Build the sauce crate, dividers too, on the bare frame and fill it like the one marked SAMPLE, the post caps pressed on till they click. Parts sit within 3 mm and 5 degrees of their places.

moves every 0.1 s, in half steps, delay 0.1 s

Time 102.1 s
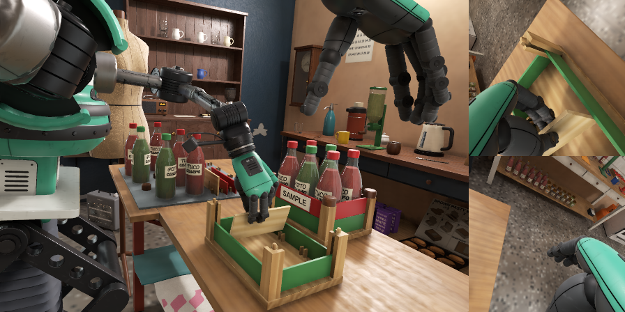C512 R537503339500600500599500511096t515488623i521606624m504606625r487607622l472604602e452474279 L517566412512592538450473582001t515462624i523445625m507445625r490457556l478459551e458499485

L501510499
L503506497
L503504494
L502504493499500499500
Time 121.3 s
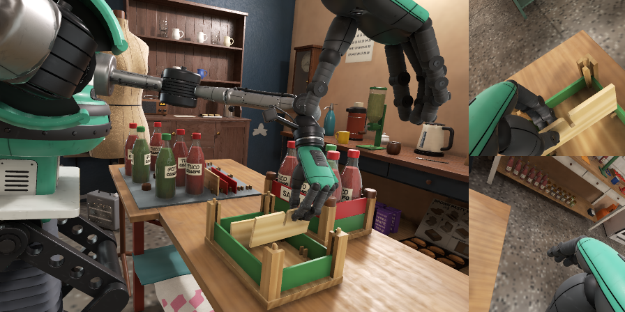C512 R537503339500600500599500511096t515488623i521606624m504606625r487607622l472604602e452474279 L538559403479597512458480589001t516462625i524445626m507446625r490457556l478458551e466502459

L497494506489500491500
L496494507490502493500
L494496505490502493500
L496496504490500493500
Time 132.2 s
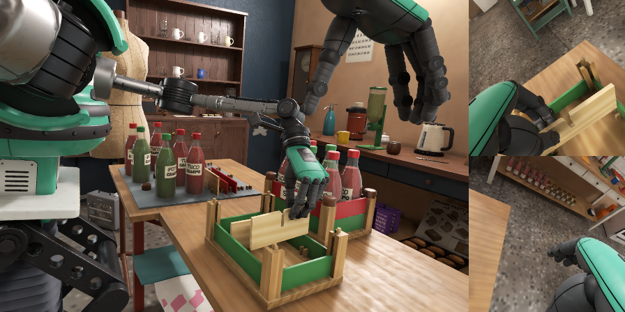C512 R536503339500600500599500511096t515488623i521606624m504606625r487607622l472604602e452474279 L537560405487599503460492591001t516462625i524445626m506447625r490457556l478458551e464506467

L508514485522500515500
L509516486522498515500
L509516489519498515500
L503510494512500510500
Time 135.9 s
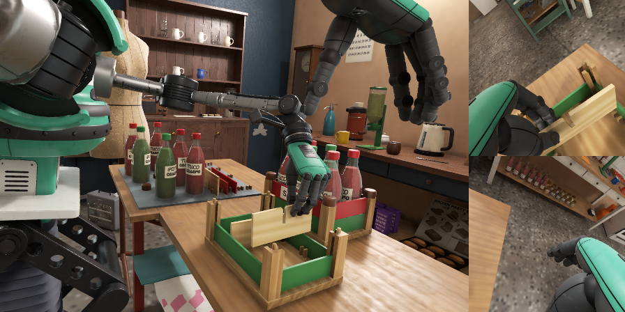C512 R537503339500600500599500511096t515488623i521606624m504606625r487607622l472604602e452474279 L538557404491600499461497592001t516462625i524445625m506447625r490457556l478458551e464503470

Le504462499
L500500500e504468499
Le501482499
hold
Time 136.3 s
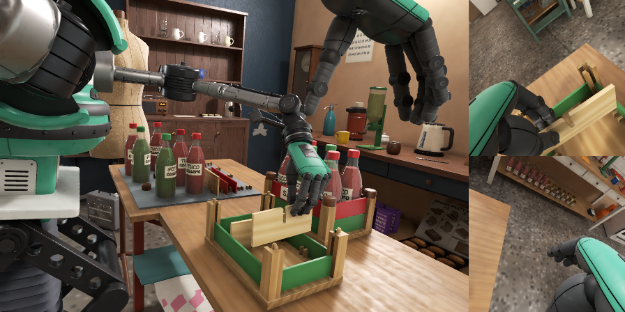C512 R536503339500600500599500511096t515488623i521606624m504606625r487607622l472604602e452474279 L537558404491600499461497592001t516462625i524445625m506447625r490457556l478458551e465497470

hold
L499500501
hold
hold
L497500503499498501500
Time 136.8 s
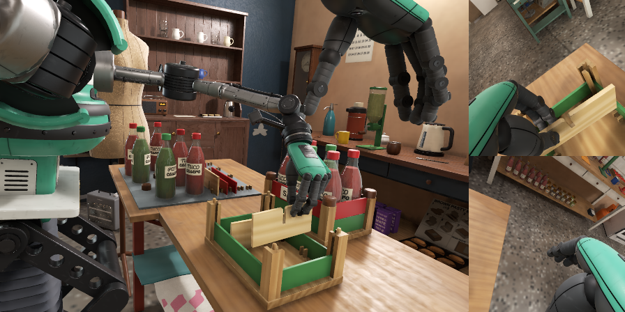C512 R537503339500600500599500511096t515488623i521606624m504606625r487607622l472604602e452474279 L537557404491600499461497592001t516462625i524445625m506447625r490457556l478458551e464497470

L496502504499496501500e497508511
L496506504e497514508
L496512504497500497500e495520513
L497512508487500493500
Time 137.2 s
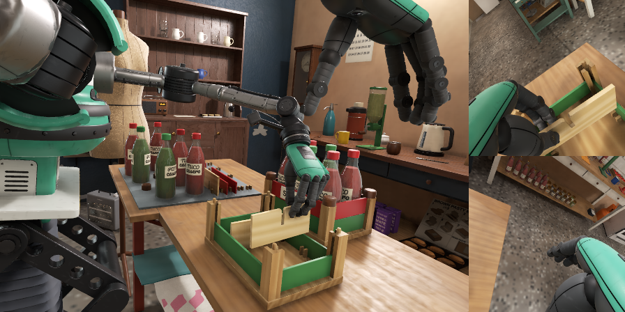C512 R537503339500600500599500511096t515488623i521606624m504606625r487607622l472604602e452474279 L537559405491600497460499592001t516462625i524445625m506447625r490457556l478458551e464499472

L493514513479500489500
L491512514478500488500
L491514514476502489500
L493516513475502491500
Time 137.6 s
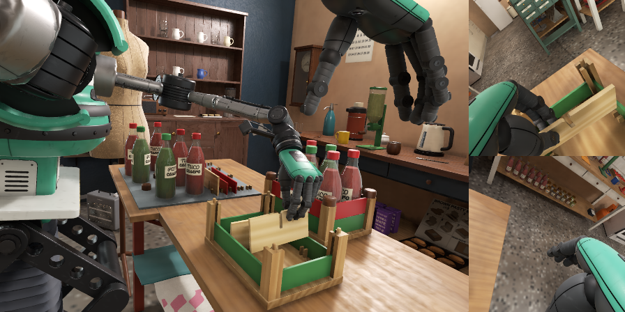C512 R536503339500600500599500511096t515488623i521606624m504606625r487607622l472604602e452474279 L536562407499598481461517591001t516462625i524445625m506447625r490457556l478458551e459507480

L497520514476500492500
L498522510482500498500
L501520507487500501500
L501516501
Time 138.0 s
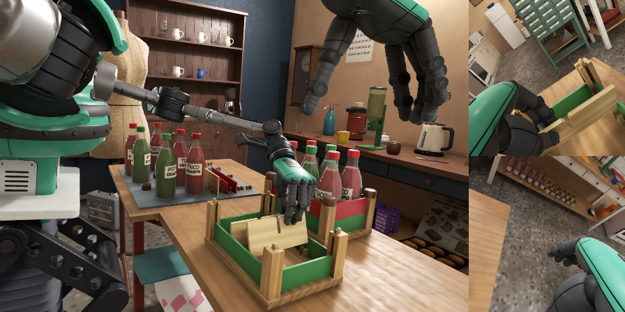C512 R537503339500600500599500511096t515488623i521606624m504606625r487607622l472604602e452474279 L536566409501595469462529588001t516462625i524445625m506447625r490457556l478458551e455515483

L500512500
L497508503
L497504506
L497504508
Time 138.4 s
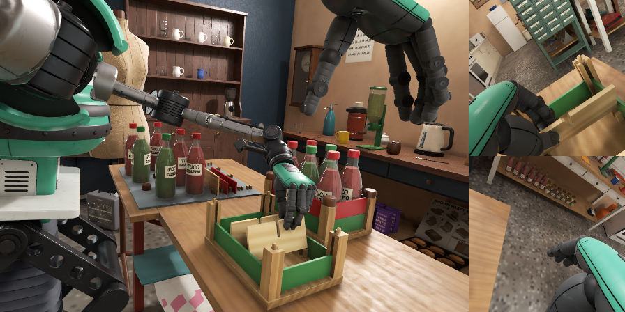C512 R537503339500600500599500511096t515488623i521606624m504606625r487607622l472604602e452474279 L535568409501595469462529588001t516462625i524445625m506447625r490457556l478458551e455516483

L497502503506500503500
L503500494514500509500
L508496485522502512500e531458466
L509498483526500514500
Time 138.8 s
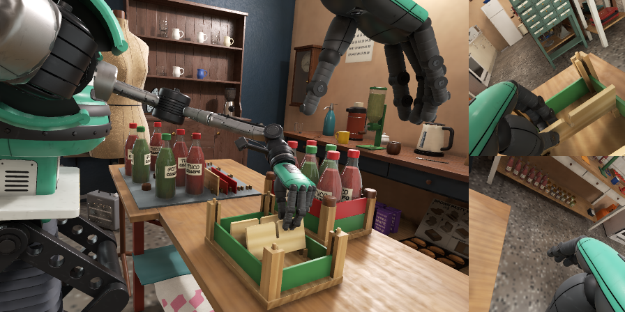C512 R536503339500600500599500511096t515488623i521606624m504606625r487607622l472604602e452474279 L535568409496597477461519590001t516462625i524445625m506447625r490457556l478458551e458513479

L509498483526500514500
L510502482525500515500
L509502486521500513500e521492444
L506504492
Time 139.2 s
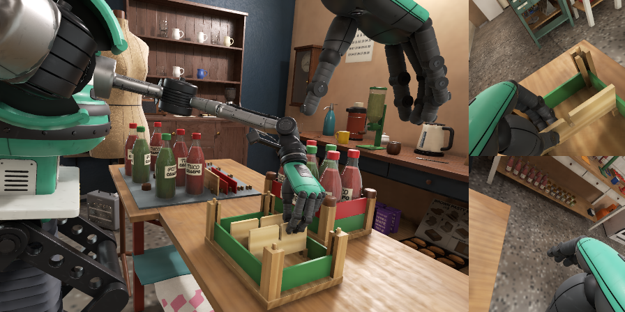C512 R537503339500600500599500511096t515488623i521606624m504606625r487607622l472604602e452474279 L537568406486599494460500592001t516462625i524445625m506447625r490457556l478458551e463507468

L502506496504500502500
hold
hold
hold
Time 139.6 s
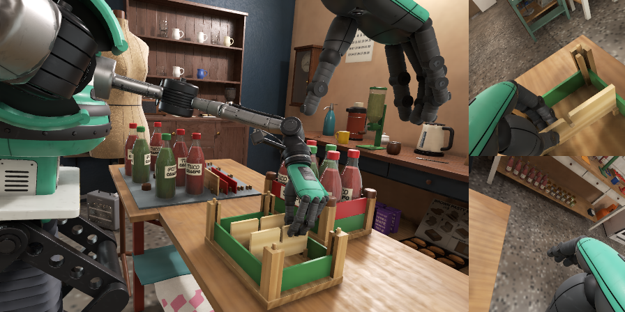C512 R536503339500600500599500511096t515488623i521606624m504606625r487607622l472604602e452474279 L537569405485599496460497592001t516462625i524445625m506447625r490457556l478458551e464508467

Lt501486495i499505498
L500504500
L499512499501498501500
L499516499
L499514499
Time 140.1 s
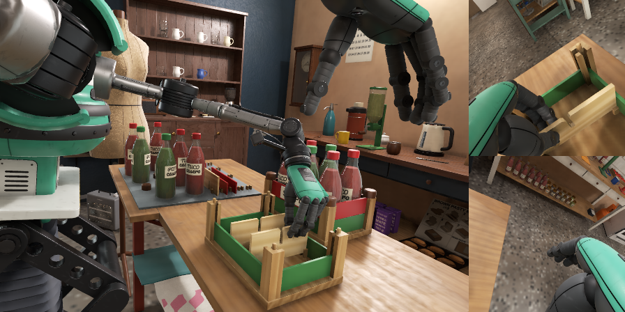C512 R537503339500600500599500511096t515488623i521606624m504606625r487607622l472604602e452474279 L537571405485599497459497591001t516462625i524445625m506447625r490457556l478458551e464509466

L499510499t500493498i499503499m499504498
Lt500499500i500501500m500501500
L500500500501500499500t500501500i500499500m500499500
Lt500501500i500498500m500498500
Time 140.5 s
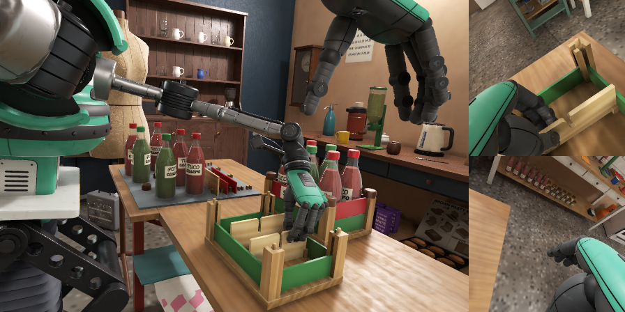C512 R536503339500600500599500511096t515488623i521606624m504606625r487607622l472604602e452474279 L537572405485599497459497591003t516463626i524444626m506446625r490457556l478458551e464509465

Lt500501500i500497500m500497500
Lt500502500i500497500m500497500
Lt500505499i500495500m500494500r500501502l500501501
Lt499504499i500497500r500500504l501502505
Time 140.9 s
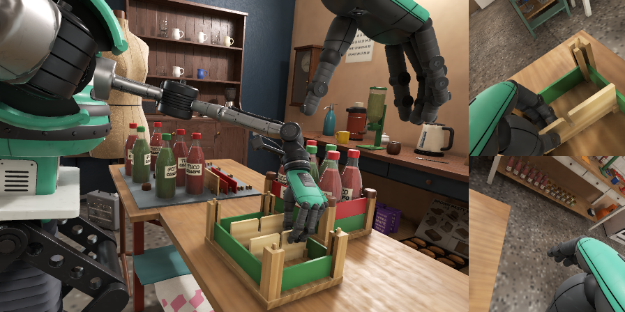C512 R537503339500600500599500511096t515488623i521606624m504606625r487607622l472604602e452474279 L537573405485599497459496591010t516466625i524441625m506442625r490457556l478458551e464509466

Lr500501504l500501504
Lt499500500r500502506l501502504
Ll501501505
Lr500500503l501501504
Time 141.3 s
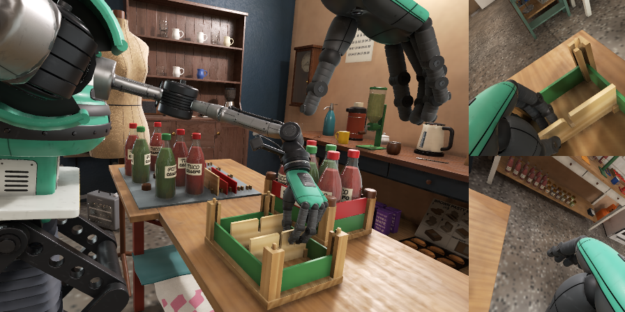C512 R537503339500600500599500511096t515488623i521606624m504606625r487607622l472604602e452474279 L537573405485599497459496591014t515468625i524439625m506439625r490460563l479461557e464509466

Lr500500502l500500502
Lr500500502l500500501
hold
L500488500
L500464500
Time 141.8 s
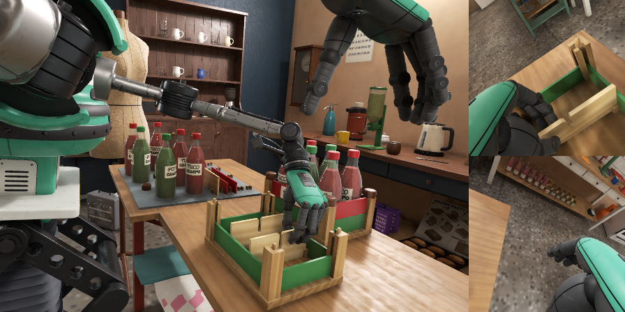C512 R537503339500600500599500511096t515488623i521606624m504606625r487607622l472604602e452474279 L537572405485599497459496591014t515468625i524439625m506439625r490460566l478461559e464509466

L500438500
L499418501e502456520
L499416501e501454516
L500428500e501462510
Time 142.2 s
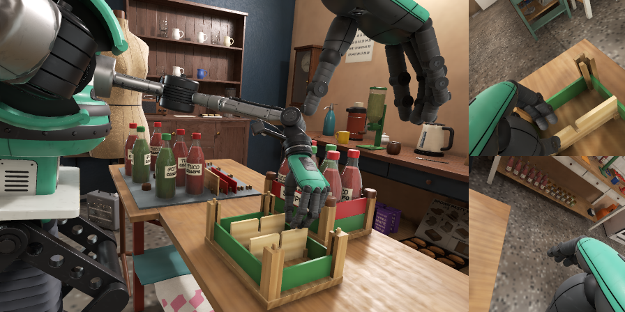C512 R537503339500600500599500511096t515488623i521606624m504606625r487607622l472604602e452474279 L537559405486599497459496591014t515468625i524439625m506438625r490459566l478461559e464501469

L500452500e501476504
L500478500
L500492500
hold
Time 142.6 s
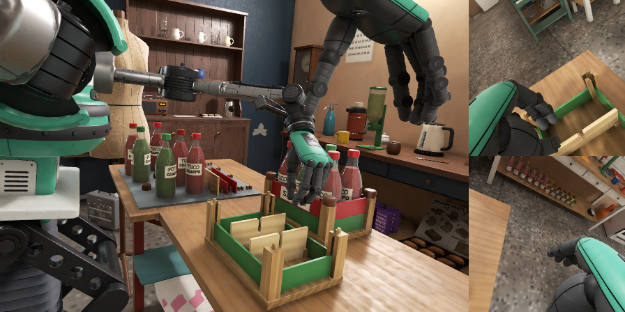C512 R537503339500600500599500511096t515488623i521606624m504606625r487607622l472604602e452474279 L537551405485599497459496591014t515468625i524439625m506439625r490459566l478461559e464498470

hold
B498502499
B492510496
B484520493
B478527491
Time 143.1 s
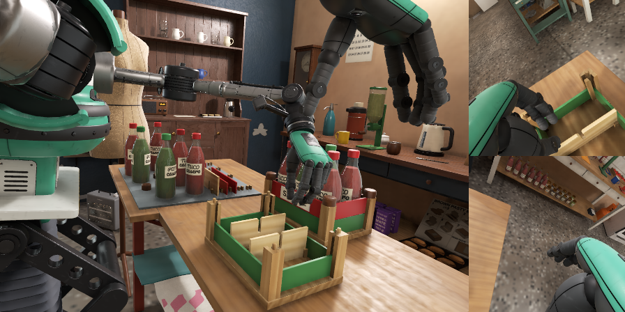C512 R533504339499600500600501510096t515488623i521606624m504606625r487607622l472604602e446474281 L534552405484599498460496592014t515468625i524439625m506438625r490459566l478461559e461498471

B478528490
B482522492
B491512495
B496509497
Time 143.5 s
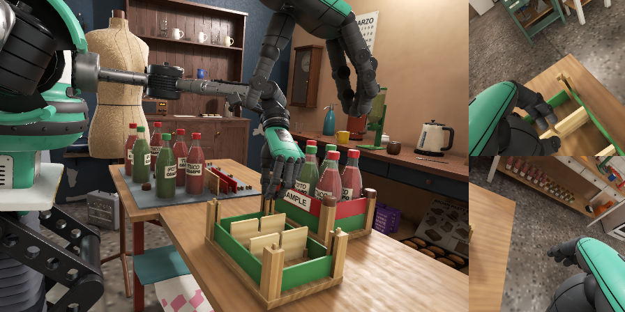C512 R518502343501600500600499508096t515488623i521606624m504606625r487607622l472604602e433474285 L521550409486599497462497592014t515468625i524439625m506438625r490459566l478461559e452498475

B497516493
B494529488
B492540484
B490548481
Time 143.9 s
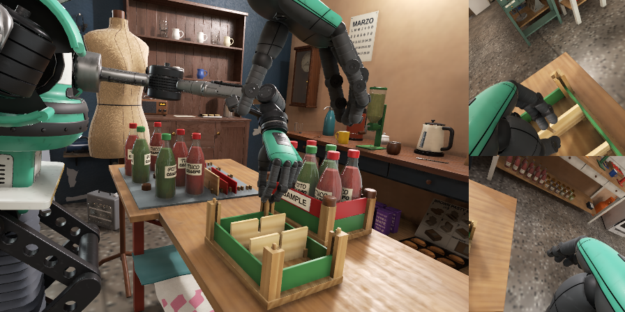C512 R513504346500600501600500504096t515488623i521606624m504606625r487607622l472604602e423474292 L517551412485599499465496594014t515468625i524439625m506438625r490459566l478461559e448498482

B489552479
B490553478
B491550479
B492544482
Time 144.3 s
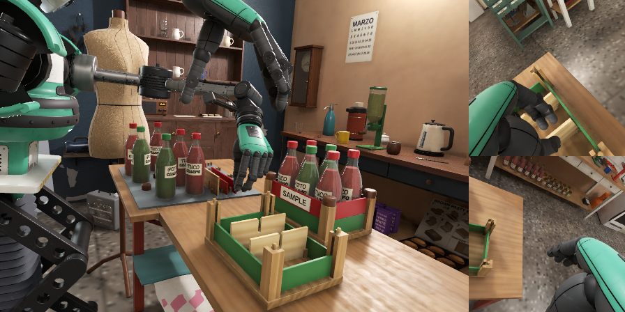C512 R497503357500600500600500499096t515488623i521606624m504606625r487607622l472604602e404474309 L506551422485599499470496595014t515468625i524439625m506438625r490459566l478461559e440498497

B493534486
B495522491
B497510496
hold
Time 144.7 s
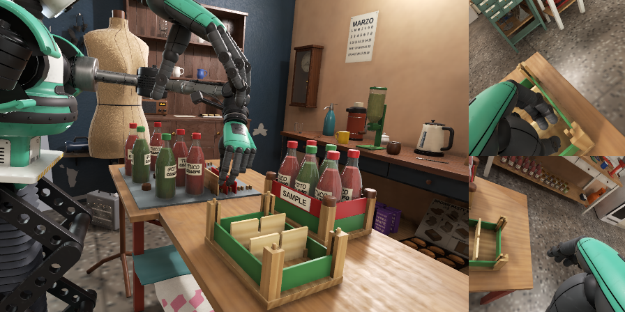C512 R488502365501600500600499495096t515488623i521606624m504606625r487607622l472604602e395474317 L498550429485599499473497596014t515468625i524439625m506438625r490459566l478461559e437498504

hold
hold
hold
hold
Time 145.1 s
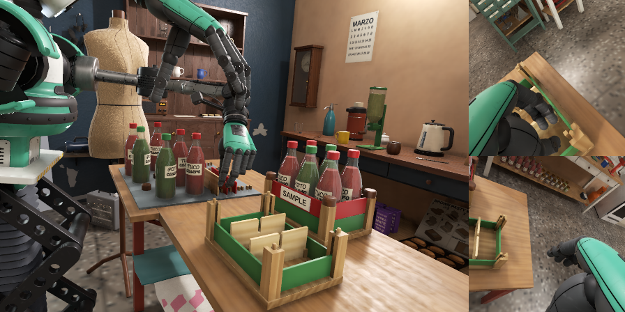C512 R489503363500600500600500495096t515488623i521606624m504606625r487607622l472604602e395474317 L499551428485599500473496596014t515468625i524439625m506438625r490459566l478461559e437498503

hold
hold
hold
hold
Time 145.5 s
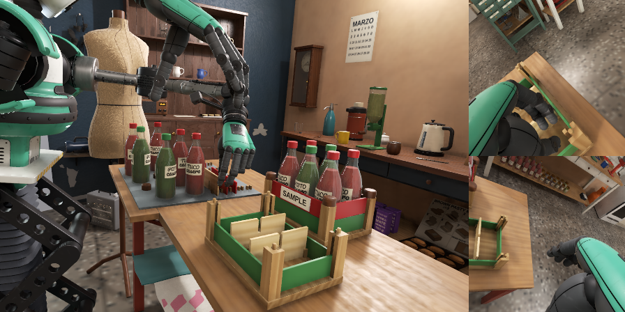C512 R489503363500600500600500495096t515488623i521606624m504606625r487607622l472604602e395474317 L499551428485599500473496596014t515468625i524439625m506438625r490459566l478461559e437498503

L498500506500498500500m500501500
L499500527500492500500
L500504556501484498500
L499506586502476497500
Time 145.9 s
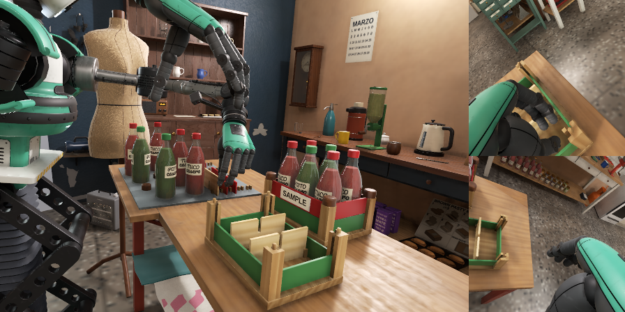C512 R488503363500600500600500496096t515488623i521606624m504606625r487607622l472604602e395474317 L499551432485599499470496595014t515468625i524439625m506439625r490459566l478461559e436498509

L496508606502470497500e467486601
L496508616501466498500e456484602
L496508619501466498500e453486593
L497508617502466497500e450488583
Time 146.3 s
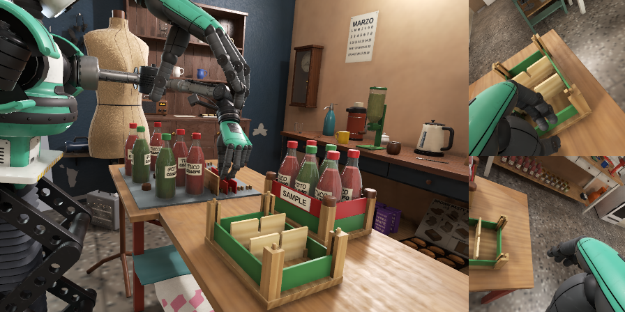C512 R488503364500600500600500496096t515488623i521606624m504606625r487607622l472604602e395474317 L499553456488599497447496585014t515468625i524439625m506439625r490459566l478461559e428495530

L497508614502466497500e449488575
L497508614504468498500e445488567
L496510616503468500500e446490559
L494508618502466497500e444490555
